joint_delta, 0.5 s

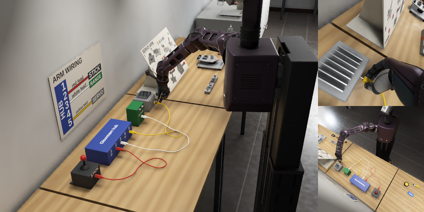R joints 72 66 -119 63 -85 41 -66, 431 -504 45, 31 42 -85, -29 -81 -51, 8, tips 12 29 104, 21 49 106, 5 51 104, -8 36 47, -18 35 43. Torso joints 768. Base. Camera 217 1192 1003, 10 -86 -50, -99 -10 -4

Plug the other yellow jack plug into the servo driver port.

R498486506480511507490492t507537477i495478489m499482490r499500500l500500500 B500500500
